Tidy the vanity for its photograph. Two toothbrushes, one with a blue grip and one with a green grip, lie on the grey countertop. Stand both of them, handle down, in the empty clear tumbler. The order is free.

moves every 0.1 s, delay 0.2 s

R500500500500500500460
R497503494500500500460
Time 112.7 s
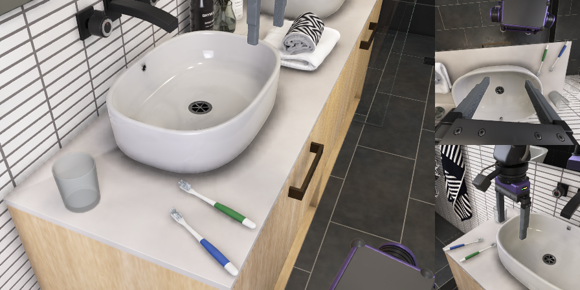C538 R521588442500600500443500418080e585504385

R492509484500500500462
R486516473
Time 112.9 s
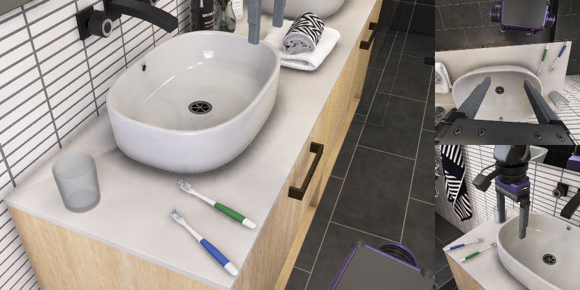C538 R520588442500600500443500418067e585504385

R481522465499502499500
R479526461498504498500
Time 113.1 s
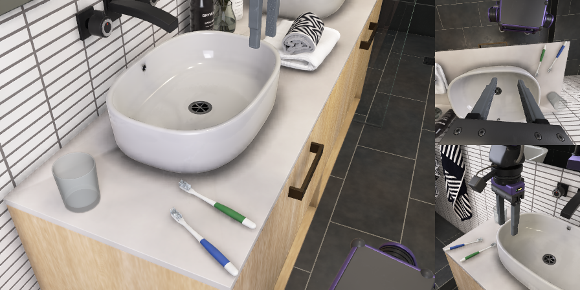C538 R518591437500600500443500418039e585504384

R479529460497505497500
R480530461496505496500
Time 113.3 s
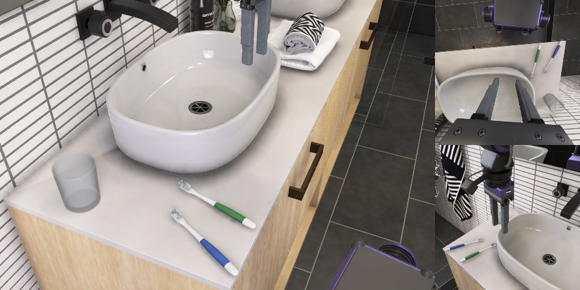C538 R512598427502600498441500419037e581505382

R480532461496505496500
R481534462497505497500
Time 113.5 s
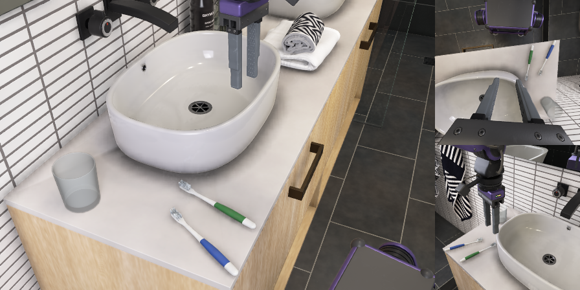C538 R508604418505600495438499422037e576507382

R482534463497505497500
R481535463496505497500
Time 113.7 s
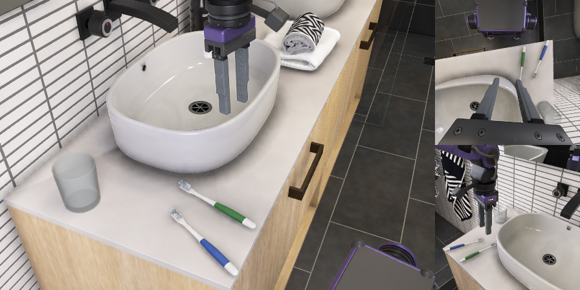C538 R504612410508599493435500424037e571509382

R482536465496505497500
R483537465497505497500
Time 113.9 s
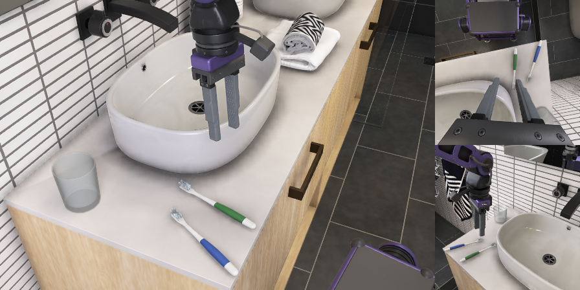C538 R501617404509599491433499426037e569511381

R484538466497505497500
R485538467496506496500
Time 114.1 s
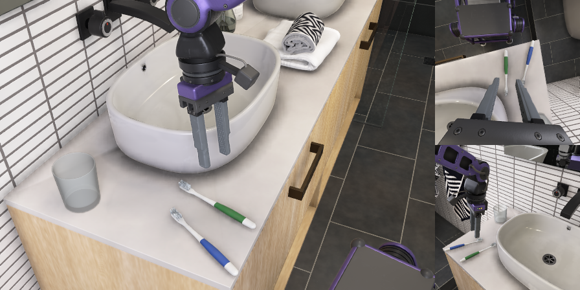C538 R497625396512599488430499429037e563515381

R487535471496506496500
R490529476497504497500
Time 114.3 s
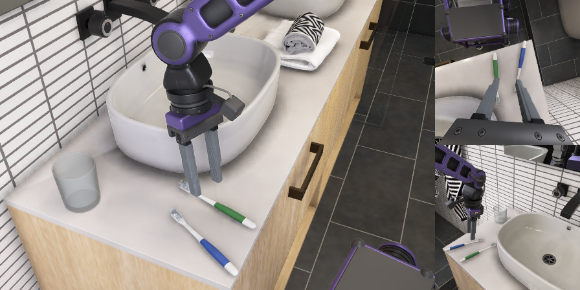C538 R494634388514598485427500432037e557519381

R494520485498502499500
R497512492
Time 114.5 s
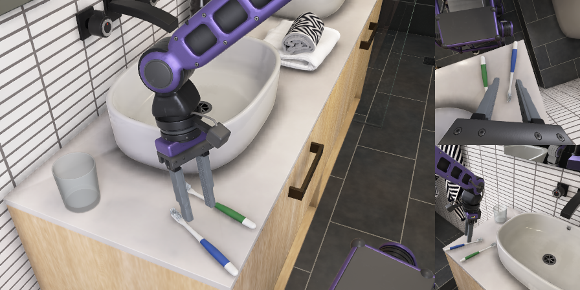C538 R491641382517597481424500435037e551525381

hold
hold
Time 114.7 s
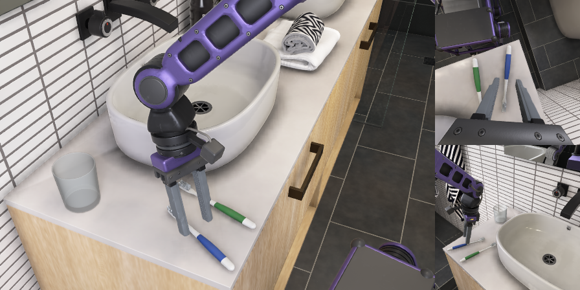C538 R490645379517597480423500436037e548528380

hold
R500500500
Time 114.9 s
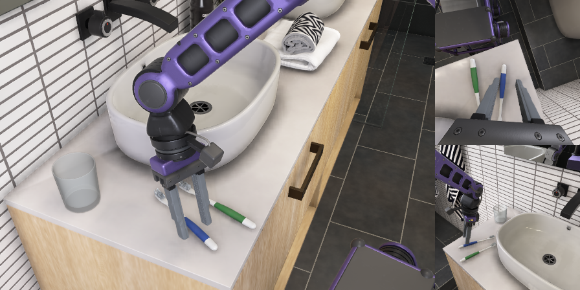C538 R490646379517597480423500436037e547529380

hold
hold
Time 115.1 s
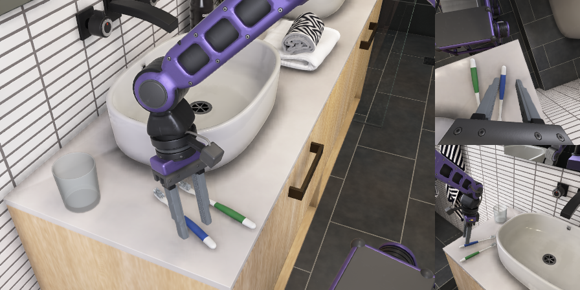C538 R490646379517597480423500436037e547529380

R496499506
R492498514
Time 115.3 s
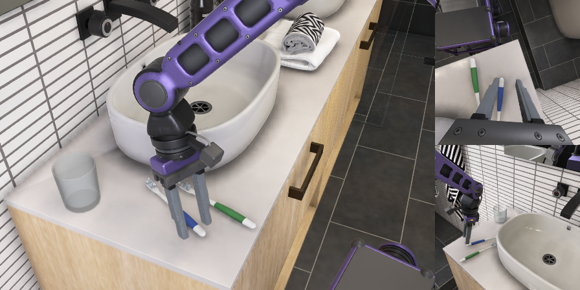C538 R490646379516597480423500436037e547529380

R488497520
R486497523
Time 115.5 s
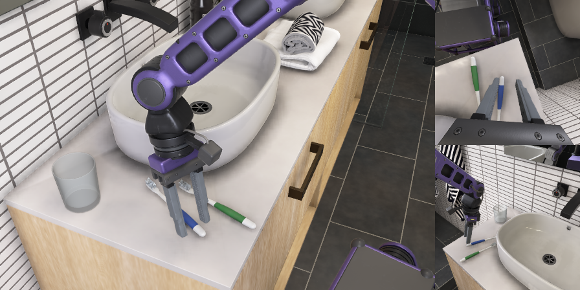C538 R488645382517597480423500436037e547530381

R485500525
R486504524
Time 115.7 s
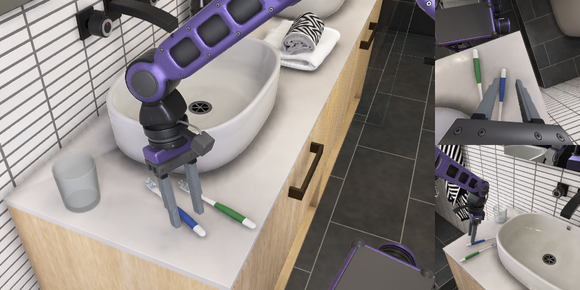C538 R485645387517597480423500436037e545533383

R491511515
R497516505
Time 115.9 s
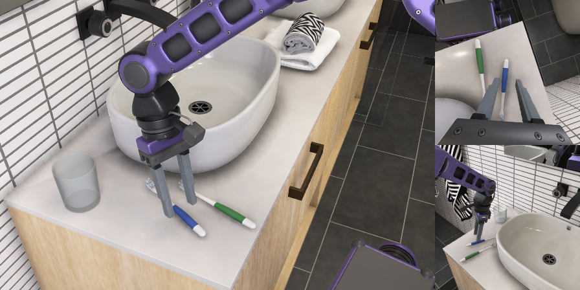C538 R483645391517597480423500436037e545535384

R500514500
R500510499
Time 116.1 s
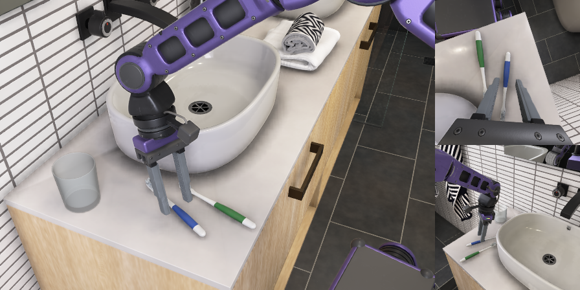C538 R481649394517596480423500436037e542540386

hold
R500502500
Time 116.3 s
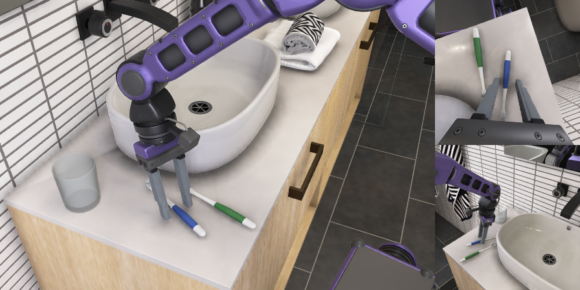C538 R481651393517597480423500436037e542541386

R500500500500500500464
hold
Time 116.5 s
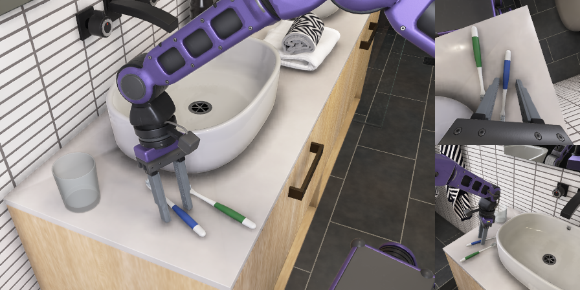C538 R481651393517597480423500436037e542541386

hold
hold
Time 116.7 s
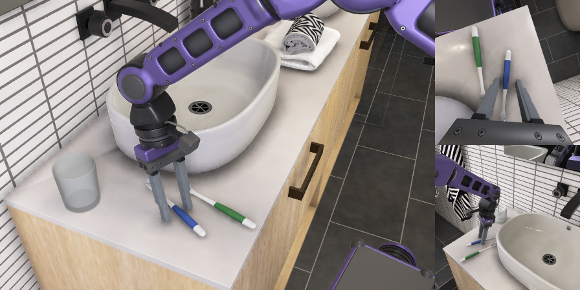C538 R481652393517597480423500436021e542541386

hold
hold
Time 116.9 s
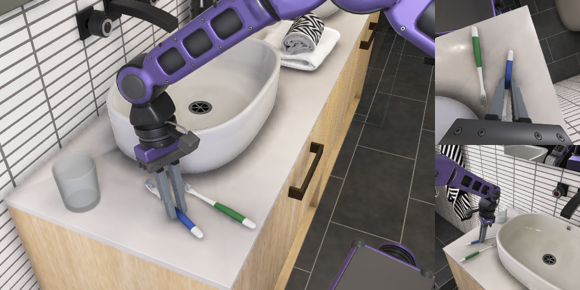C538 R481652393517597480423500436012e542541386

hold
hold
R500500500500500500518
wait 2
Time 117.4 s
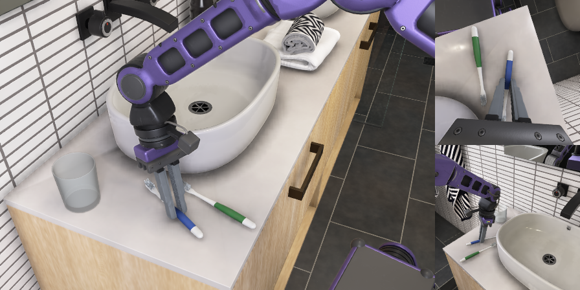C538 R481652393517597480423500436013e542541386

hold
R499498501502500501500
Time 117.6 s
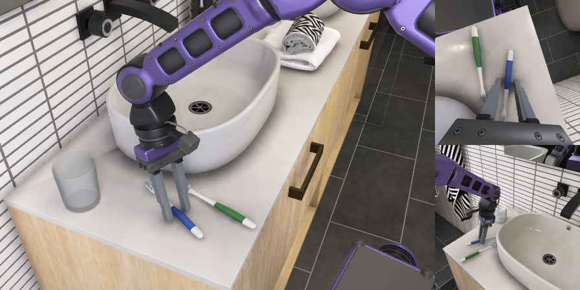C538 R481652393517597480423500436030e542541386

R497496504505500504500
R495495506508501507500
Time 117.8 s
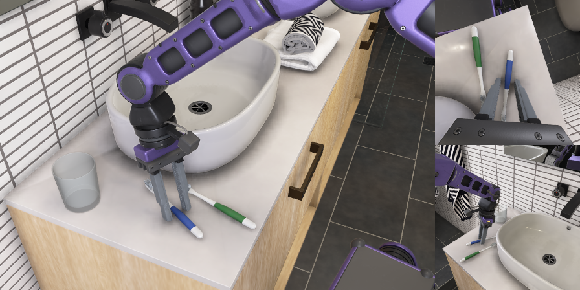C538 R481651393517597480423500436030e542541386

R494497508511502509500
R494499508513502510500
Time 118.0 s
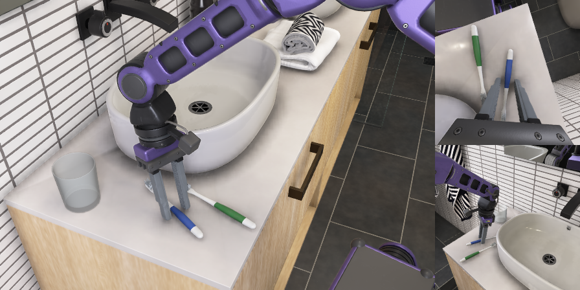C538 R480651394514598483423500436030e542539385

R493501508513501511500
R494503508510501509500
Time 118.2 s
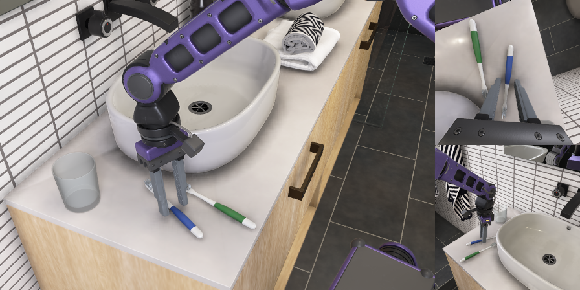C538 R479650396507599491423500437030e544535383

R495504506506501505500
R497504504503500502500
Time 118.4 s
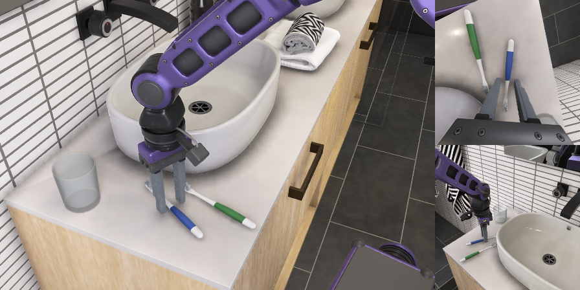C538 R478650397499600501422500437030e545531379

hold
R500501500
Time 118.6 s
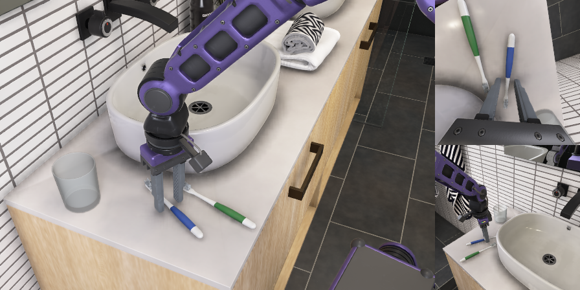C538 R476651399495600506422500438030e544531377

R500500500500500500470
R500500500
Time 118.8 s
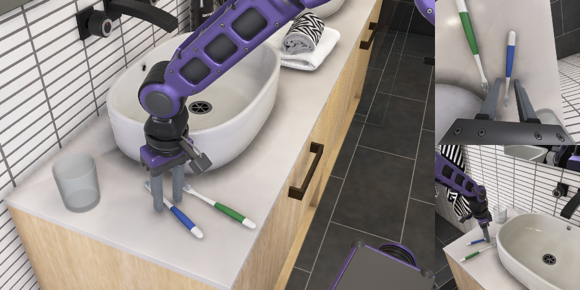C538 R476652399494600507422500438030e544531377

hold
hold
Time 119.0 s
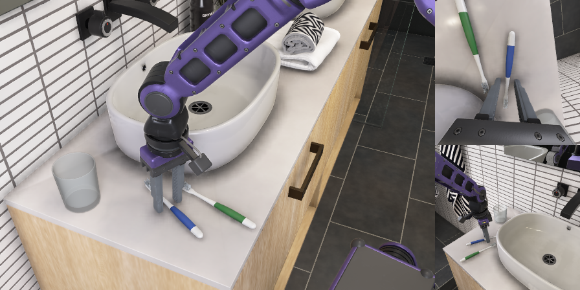C538 R476652399494600507422500438027e544531376

hold
hold
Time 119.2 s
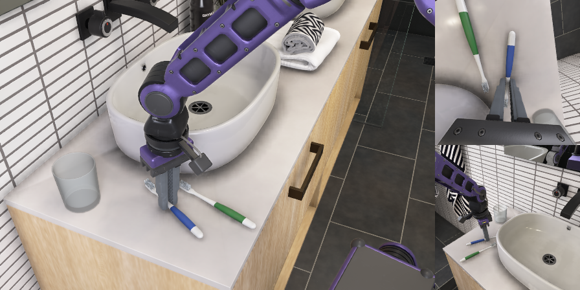C538 R476652399494600507422500438009e544531376

R497492500502499503500
R493483501504497506500
R489475502506496510500
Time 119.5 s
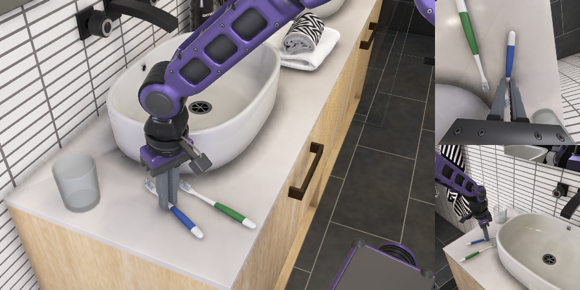C538 R476652399494600507422500438008e544531376

R485471504507495513500
R481465504508494514500
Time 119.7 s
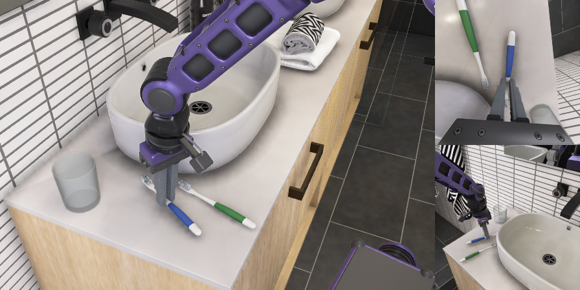C538 R474647400488599510424497436008e548525374

R477462505509494514500
R474461505509494514500
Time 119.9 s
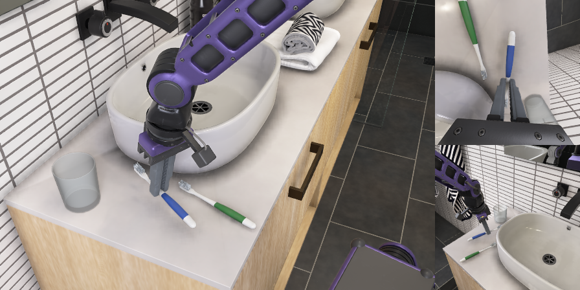C538 R472642400480597514426494433008e549523372

R470460507509494514500
R468462507508494514500
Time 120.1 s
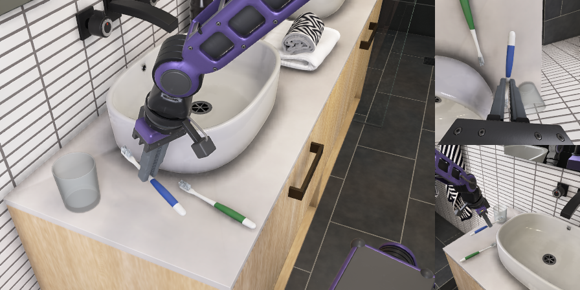C538 R465631402466592521431491428008e554517368

R467465507508494515500
R466467507509493515500
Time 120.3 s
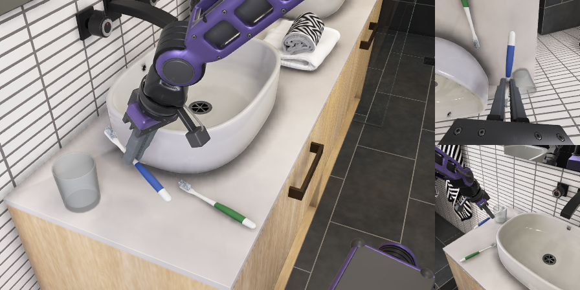C538 R460625403458588524434489425008e555516367

R466471506509493515500
R467476506508494515500
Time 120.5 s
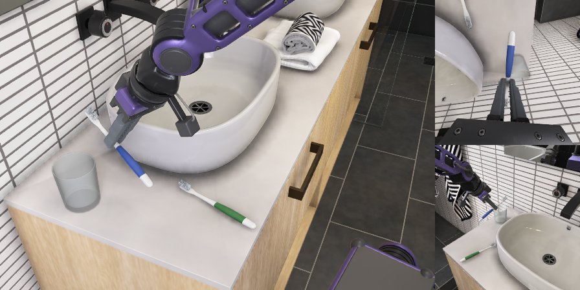C538 R453617404448581526439487422008e555515365

R468481507508494515500
R469486507509494515500
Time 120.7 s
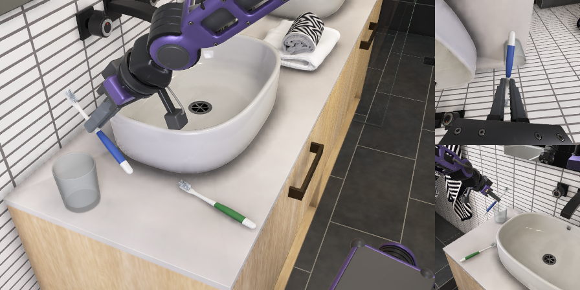C538 R444609406436571529446485417008e554516363

R473491505509494514500
R477493503508495513500e482517481
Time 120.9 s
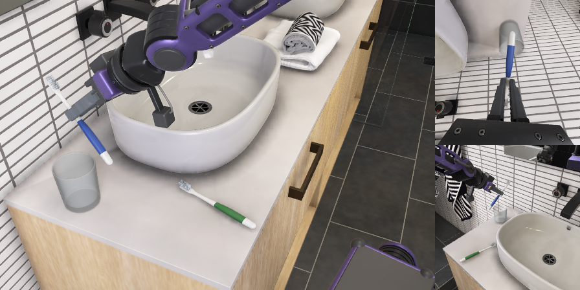C538 R438606407429564530451485414008e553517362

R483496503507495512500e483517483
R487499502505496509500
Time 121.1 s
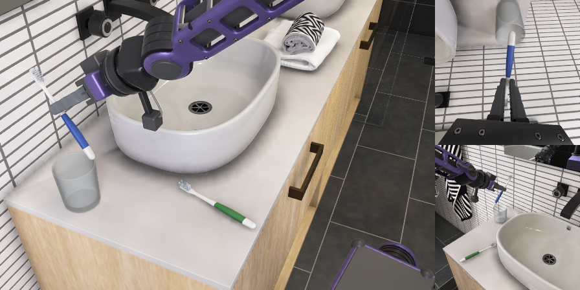C538 R432604408421554530456486411008e549520358

R492500502503498506500
R496500501502499503500
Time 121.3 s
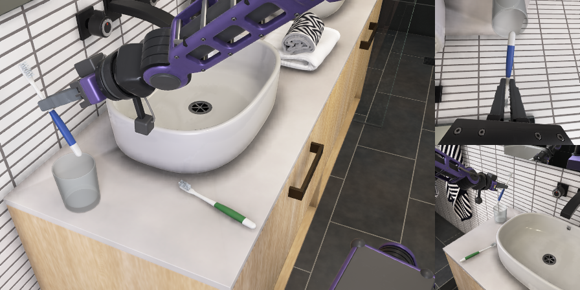C538 R428603409416545529461487409008e545524355

hold
hold
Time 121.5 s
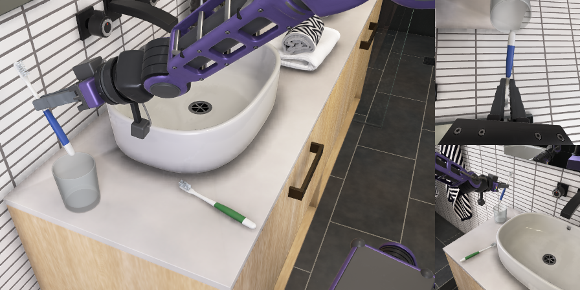C538 R426603409413540529463487408008e543526354

hold
hold
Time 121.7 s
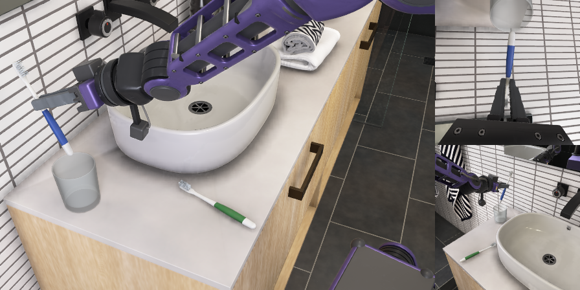C538 R426603410413539529464488408008e543527353

R500509500
R501517500500500501500
R502524499
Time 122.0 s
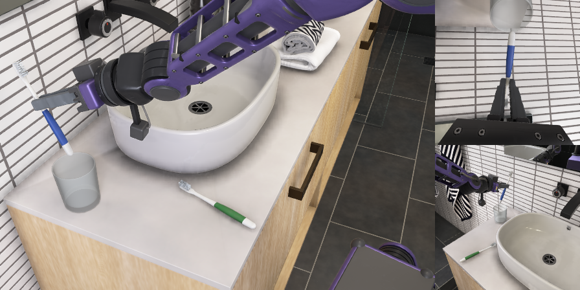C538 R426604410413539529464488408008e543527353

R503527498
R503529498
